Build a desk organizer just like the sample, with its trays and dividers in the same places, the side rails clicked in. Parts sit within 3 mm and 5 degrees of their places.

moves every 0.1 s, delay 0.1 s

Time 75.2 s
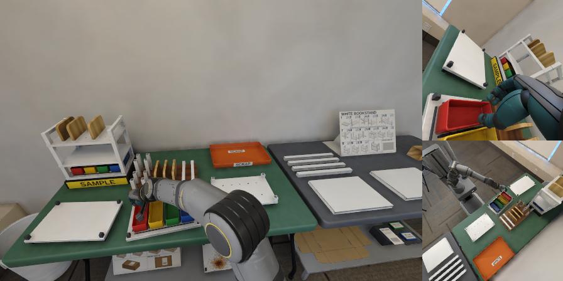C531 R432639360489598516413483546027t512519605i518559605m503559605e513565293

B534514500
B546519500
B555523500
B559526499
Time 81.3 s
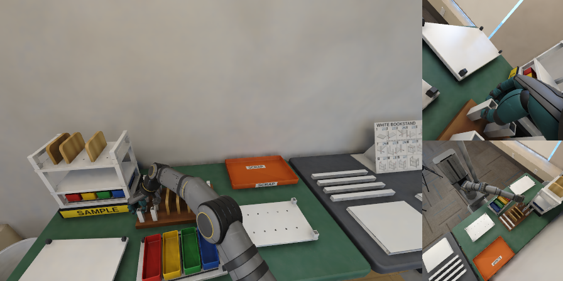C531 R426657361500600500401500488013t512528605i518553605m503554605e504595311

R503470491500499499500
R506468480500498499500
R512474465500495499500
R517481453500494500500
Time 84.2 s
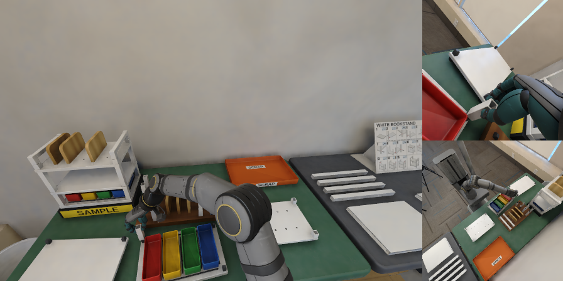C531 R434653340499600501402499479013t512528605i518553605m503554605e514575301

R501508500
R501508500
R501508500
R501508500
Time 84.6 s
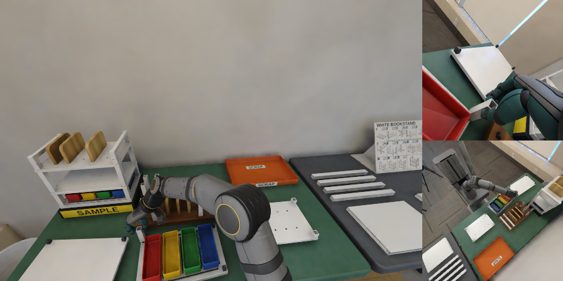C531 R434655340499600501402499479013t512528605i518553605m503554605e514576302

R501507500
R501507500
R501506500
hold
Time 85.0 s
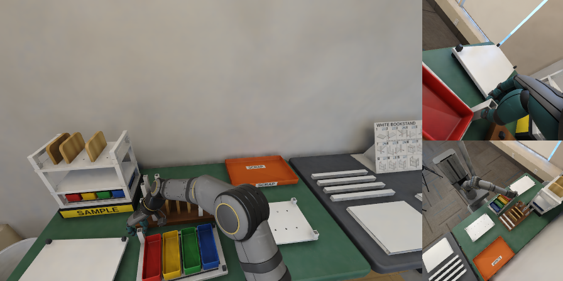C531 R434658340499600501402499479013t512528605i518553605m503554605e514577303

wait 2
Rt501511496i499494498m501496498
Rt500503500i500499500m500499500
Rt500499500i500501500m500501500
Rt500499500i500501500m500502500
Rt500498500i500502500m500502500
Rt500498500i500503500m500503500
Rt500492499i500506500m500505500
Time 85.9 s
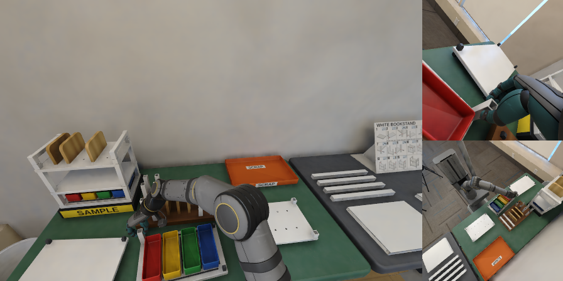C531 R434659340499600501402499479017t512525605i518555605m503555605e514578303

Rt500494500i500505500m500503500
Ri500502500
Rt501499500
Ri500499500
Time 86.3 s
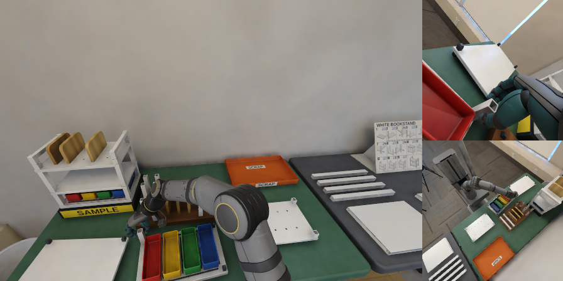C531 R434659340499600501402499479027t513519605i518559605m503559605e514578303

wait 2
R501490501
R501480504500501500500
R503471513500502500500
R506468525500503500500
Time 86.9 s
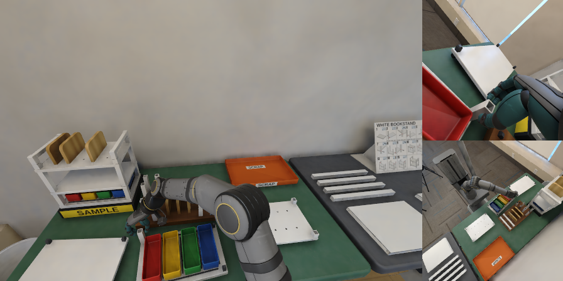C531 R434656341499600501402499479027t513519605i518559605m503559605e514577303

R510471541500505499500
R513475553499506499500
R514481556499507499500
R513486551499506499500
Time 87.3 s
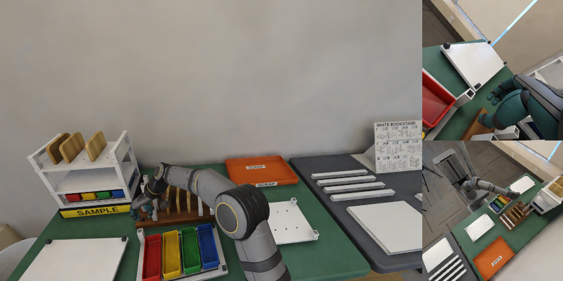C531 R436647352500600500401500484027t513519605i518559605m503559605e514578304

R510491535500505500500
R506495520
R503497509
hold
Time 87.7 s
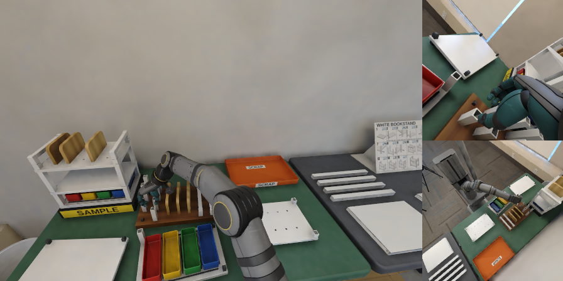C531 R439645362500600500401500489027t513519605i518559605m503559605e513583308

hold
hold
R501510500500499500500
R501520500
R501529500e496508504
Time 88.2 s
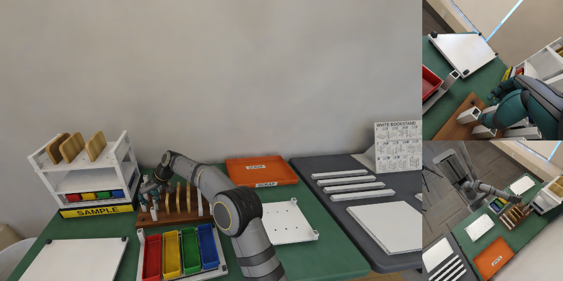C531 R439645363500600500401500489027t513519605i518559605m503559605e513584308

R501531500
R501528500
R501522500
R501515500
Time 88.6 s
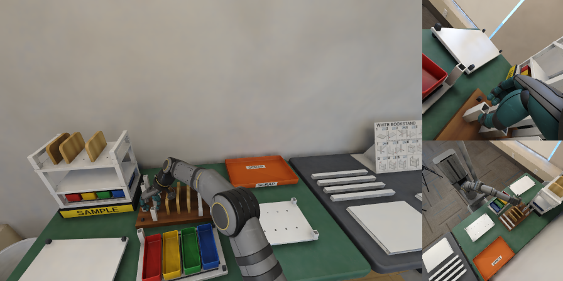C531 R439653363500600500401500488027t513519605i518559605m503559605e512586310

hold
hold
Rt500503500i500498500m500497500
Rt500506500i500496500m500495500
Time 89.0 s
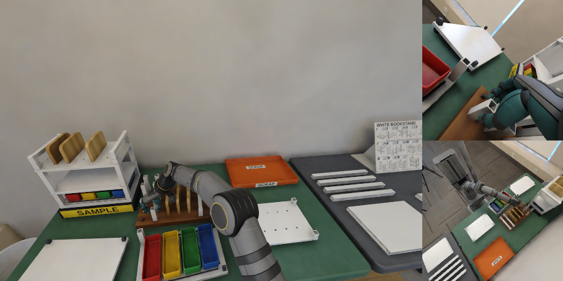C531 R439657363500600500401500488027t513519605i518559605m503559605e512587310

Ri500496500m500495500
R501499500t500505500i500495500m500494500
Rt500505500i500495500m500494500
Rt500505500i500495500m500494500
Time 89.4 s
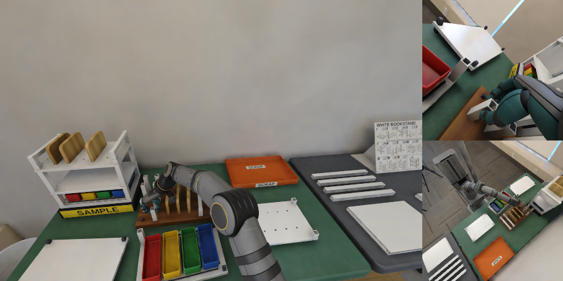C531 R439657363500600500401500488017t513525605i518555605m503554606e512587310

Rt500502499i500499500m500499499
Rt500508497i500497498m500498498
Rt501515495i500493497m501496497
Rt501518494i499490497m501494498
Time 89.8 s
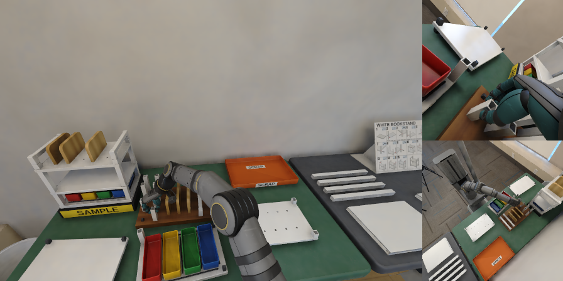C531 R439657363500600500401500488015t513525605i518553605m503552606e512587310

hold
Rt501516495m500493498
Rm500493497
hold
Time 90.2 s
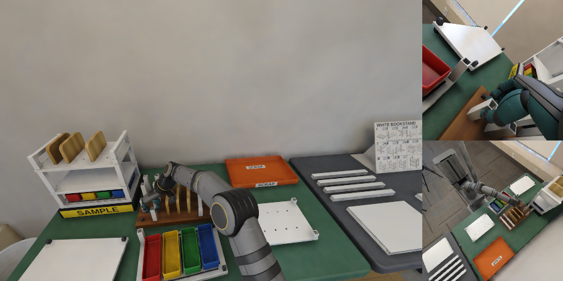C531 R439657363500600500401500488013t513527604i517553605m504552606e512587310

hold
R501490500
R501480499
R504468493
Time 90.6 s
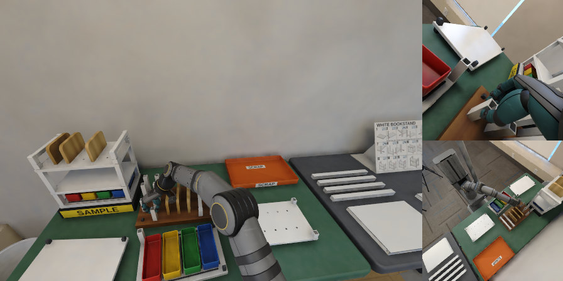C531 R439657363500600500401500488013t513527604i517553605m504552606e512587310

R507460485
R512459470500499499500
R514461456499498499500
R513467443499497499500
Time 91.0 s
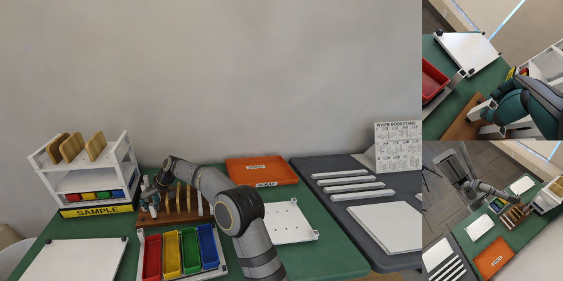C531 R441647360500600500401500488013t513527604i517553605m504552606e514581306

R510473435499496500500
R505482430
R501490427500496500500
R498500426
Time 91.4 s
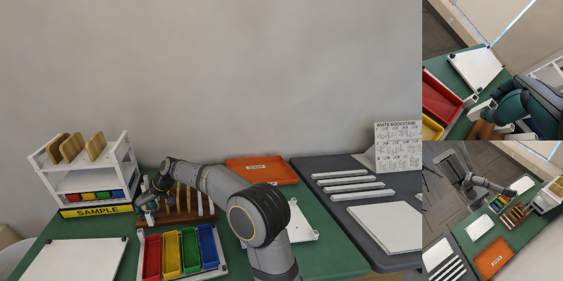C531 R443638342500600500401500485013t513527604i517553605m504552606e520568294

R496508426500496499500
R497516428
R499520430499496499500
R501522438499497500500
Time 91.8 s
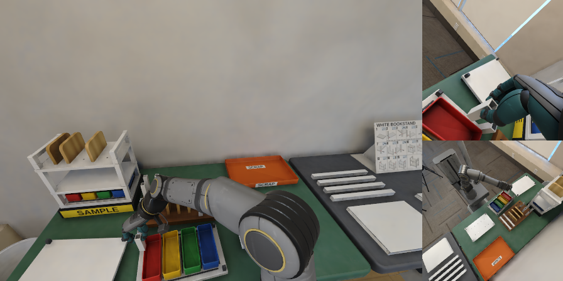C531 R442639321500600501402500482013t513527604i517553605m504552606e522561282

R503520448499497500500
R503514465
R502508480
hold
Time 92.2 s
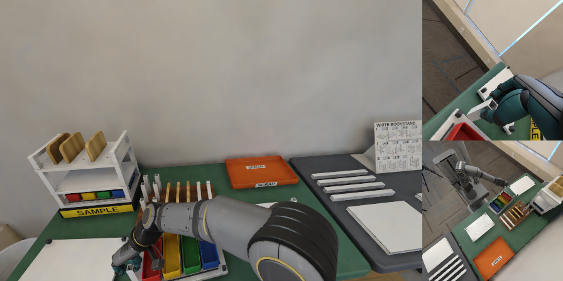C531 R442645304500600500402500479013t513527604i517553605m504552606e523559275

hold
hold
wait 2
R501502501500499500500
R501504501500499501500
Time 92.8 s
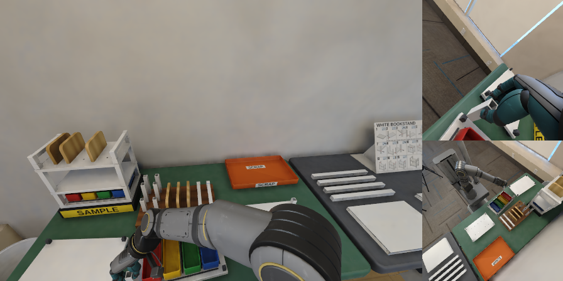C531 R442646302501600500402500478013t513527604i517553605m504552606e524559274

R501506501500498501500
R501507501499498501500
R500508501499497501500
R500508501
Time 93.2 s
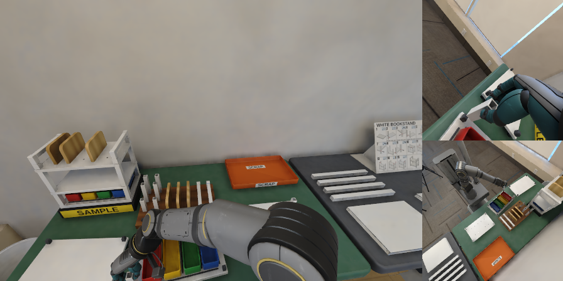C531 R442648302500600500403500477013t513527604i517553605m504552606e523559276

R500508501499497501500
R501508501
R501508501500498501500
R501508501500498501500
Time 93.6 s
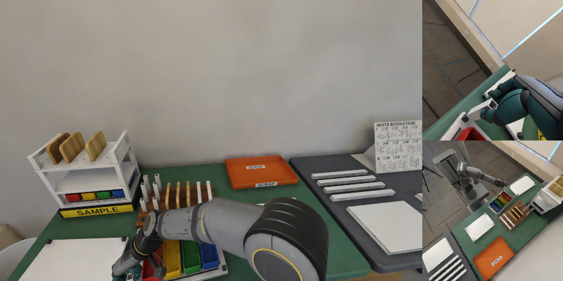C531 R442650302499600499403499474013t513527604i517553605m504552606e523560278

R501508501
R501507501
R501507500
R501508500
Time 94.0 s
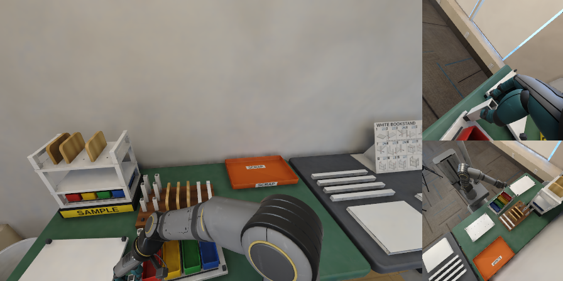C531 R442653302498600499404498473013t513527604i517553605m504552606e522561280

R501508500
R500508500
R500508501
R500508500
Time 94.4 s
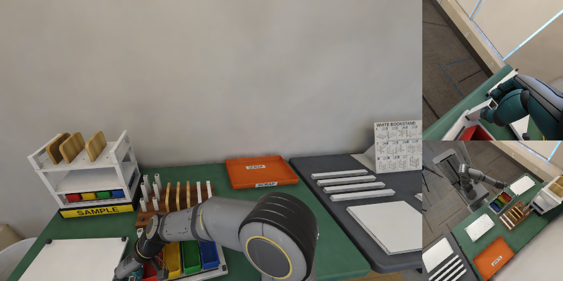C531 R442655302498600499404498473013t513527604i517553605m504552606e522561282

R501508500
R501508500
R501506501
R501504501
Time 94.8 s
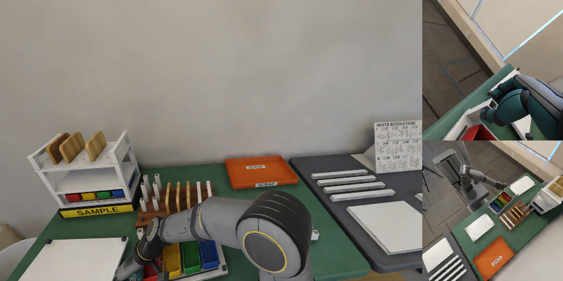C531 R442658302498600499404498473013t513527604i517553605m504552606e521562284

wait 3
Rt500508498i500495499m500497499
Rt500499500i500499500m500499500
Ri500501500m500501500
Rt500499500i500502500m500502500
Rt500499500i500503500m500503500
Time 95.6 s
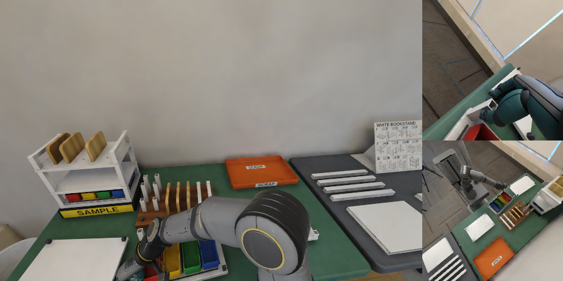C531 R442659302498600499404498473015t513525605i517553606m503552606e521563285

R501500500t500498500i500503500m500503500
Rt500494500i500505500m500506500
Rt500495500i500503500
Rm500503500
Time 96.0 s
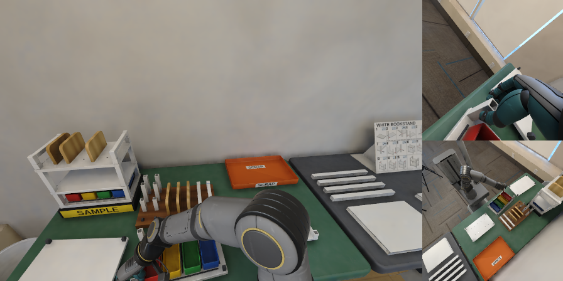C531 R442659302498600499404498473021t513523605i517557606m503556606e521563285

hold
Ri501500500
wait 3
R500489502
R500479505
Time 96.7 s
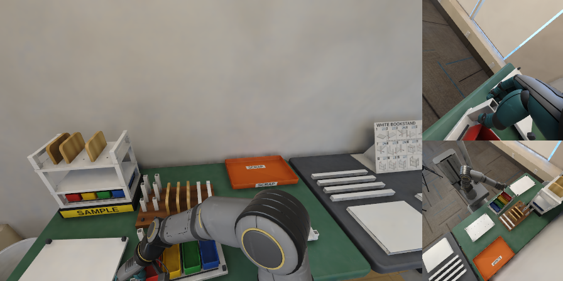C531 R442659302498600499404498473027t513519605i518559606m503560606e521563285

R499471517501501501500
R499471531503502502500
R499476550504503504500
R498482564506503505500
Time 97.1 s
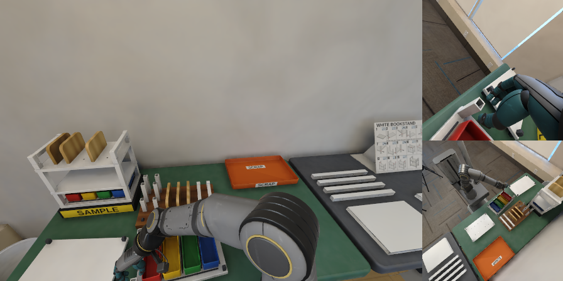C531 R442652307497600500404497473027t513519605i518559606m503560606e522561282

R498488573507504505500
R498491577507504505500
R497493578507505505500
R497493579508505506500e492520532
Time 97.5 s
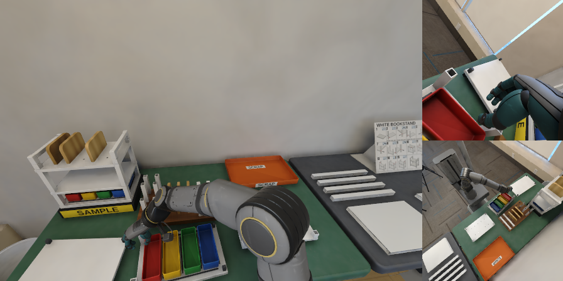C531 R441648327493600506403494477027t513519605i518559606m503560606e522564288

R496494580508505506500
R496494579508505506500
R496494579508505505500
R496495577508504505500
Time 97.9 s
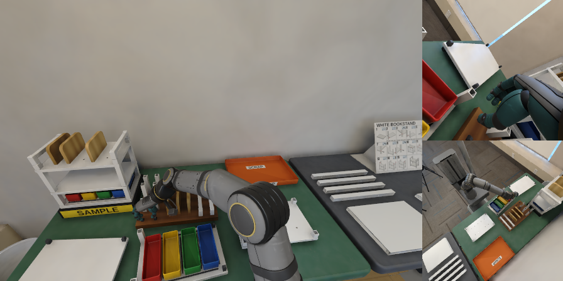C531 R439646351488598514402490481027t513519605i518559606m503560606e520571298

R496495571508504505500
R496496561507504505500
R498497542
R499498524
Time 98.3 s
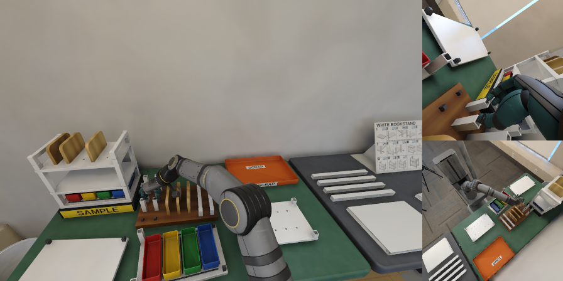C531 R438645372484596522402487484027t513519605i518559606m503560606e516581307

hold
hold
hold
hold
R501509499
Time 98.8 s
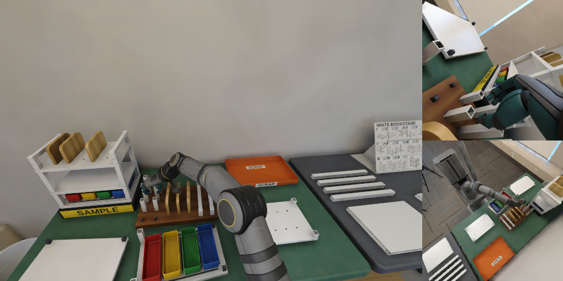C531 R438644376483596523402486485027t513519605i518559606m503560606e515584310

R502519499
R502528499
R502530500
R501527499
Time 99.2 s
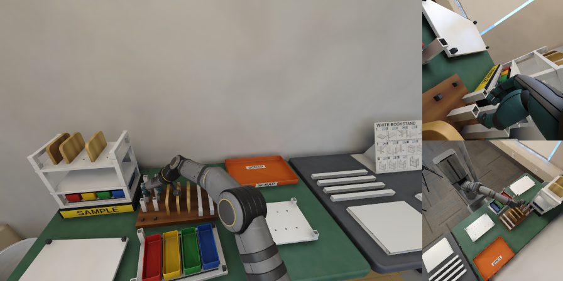C531 R438648376483596524402486485027t513519605i518559606m503560606e516585311

R501521500
R501513500
R501507500
hold
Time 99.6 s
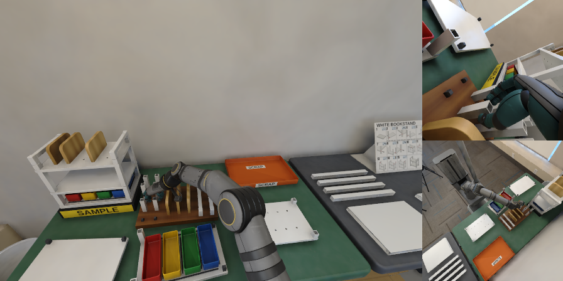C531 R438656376483596524402486485027t513519605i518559606m503560606e516588312

Rt500504500i500496500m500496500
Rt500506500i500494500m500494500
Ri500494500m500494500
Rt500505500i500493500m500494500
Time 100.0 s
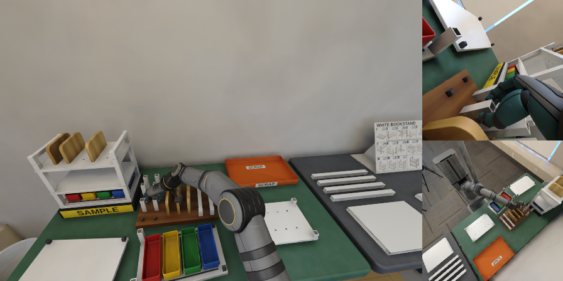C531 R438656376483596524402486485021t513522605i518556606m503556606e516588313

Rt500505500i500493500m500494500
Rt500500499i500499499m500496499
Rt500507498i499495498m500498498
Rt501514496i499492497m500497498
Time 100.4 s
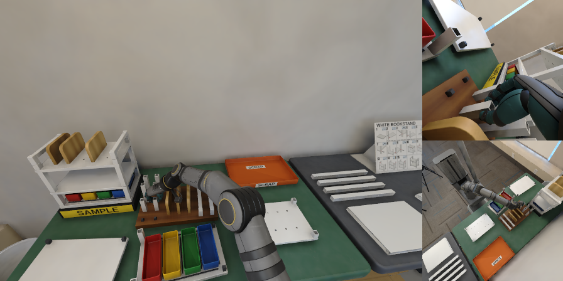C531 R438656376483596524402486485015t513524605i518551606m503551606e516588313

Rt502519494i499489496m500496498
hold
Ri499489496m500494498
Rt501517494
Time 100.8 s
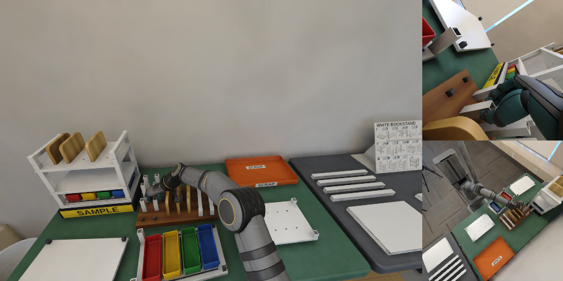C531 R438656376483596524402486485013t513526604i518551605m503552605e516588313

hold
hold
R501489500
R501478499501500499500
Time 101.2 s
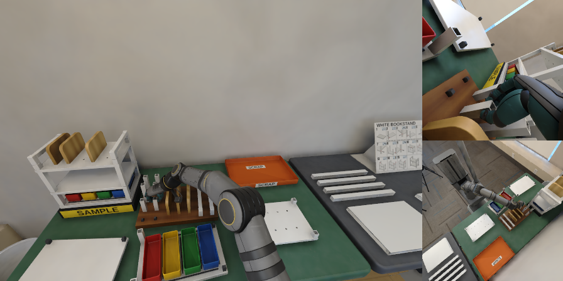C531 R438656376483596524402486485013t513526604i517551605m503551606e516588313

R502461495
R505450490
R512443482500499499500
R522442475500498499500
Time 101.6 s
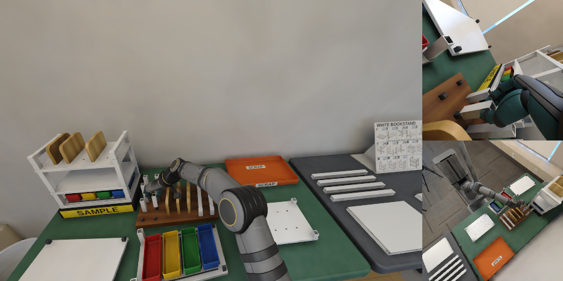C531 R438648375484596524402487485013t513526604i517551605m503551606e516584310

R535451471500497499500
R548463470500497499500
R560479474
R568494479499497499500
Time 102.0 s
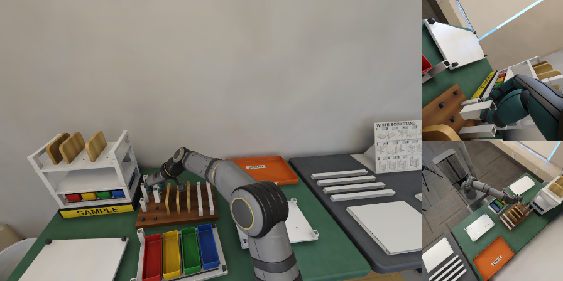C531 R446633367484596525402488483013t513526604i517551605m503551606e523572301

R573506485e526480472
R575515489499497498500
R574520490
R574524491500497498500
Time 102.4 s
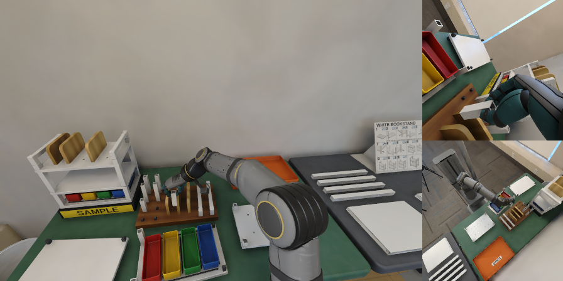C531 R466632362484596524403489480013t513526604i517551605m503551606e531565292

R573526489
R571528488500497499500
R564526487
R554522488500498499500
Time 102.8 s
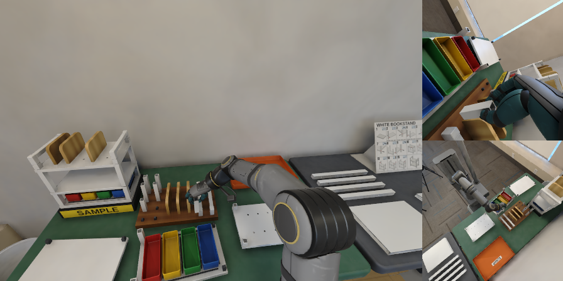C531 R487639358485596524403490478013t513526604i517551605m503551606e536563287

R537515491
R521508495499499499500
hold
hold
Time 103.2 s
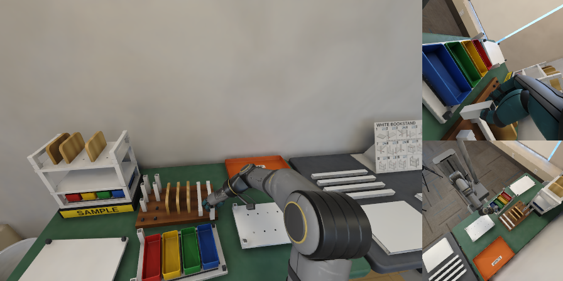C531 R500645355485596524403491476013t513526604i517551605m503551606e539562286

hold
hold
hold
Rt500517495
R500500500
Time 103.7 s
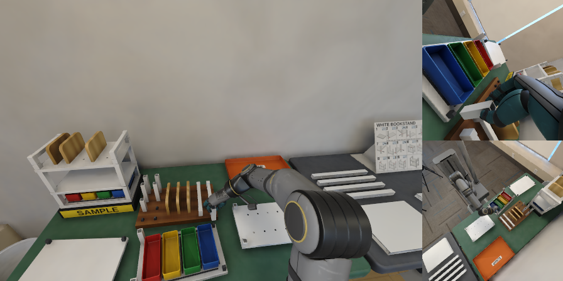C531 R501645355485596523403491476013t513526604i517551605m503551606e540562286

hold
hold
R500502500
R501504500
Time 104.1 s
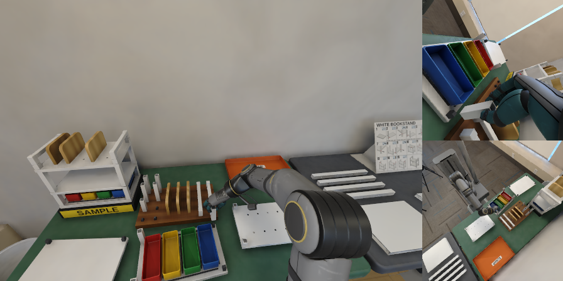C531 R501645355485596523403491476013t512526605i517551605m503551606e540562286

R501506500
R501507500
R501508500500500501500
R501508500
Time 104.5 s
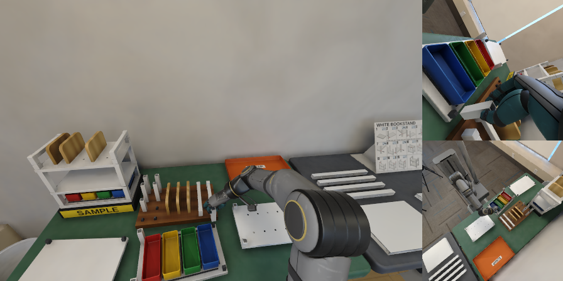C531 R501647355485596523403491476013t512526605i517551605m503551606e540563287

R501508500501499501500
R500508500
R500508499
R500508499500500501500
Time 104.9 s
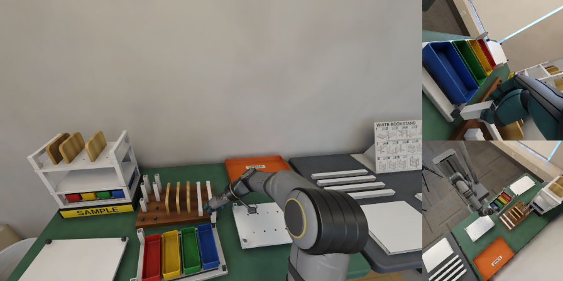C531 R501650355484596524404490475013t512526605i517551605m503551606e540563288

R501508499
R501508500
R501508500
R500508500
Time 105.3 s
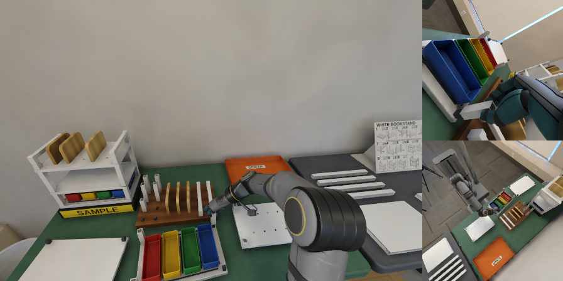C531 R501652355484596524404490475013t512526605i517551605m503551606e541564289

R500508500
R500508500
R501508500
R501508500
